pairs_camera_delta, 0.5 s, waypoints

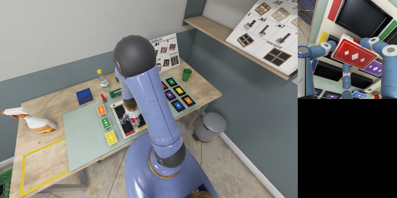R -92 134 781, 1 58 81, -46 -72 52, 56, tips 0 -33 145, 34 16 146, -34 17 146. Base. Camera 780, 0 -59 -81

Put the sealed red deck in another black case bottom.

position x=-46 y=+40 z=-22 rotation rx=-0.5 ry=-0.7 rz=-0.1 grip=-15 thumb thumb_x=+0 thumb_y=+0 thumb_z=+0 index index_x=-7 index_y=-1 index_z=-2 middle middle_x=+7 middle_y=-1 middle_z=-2
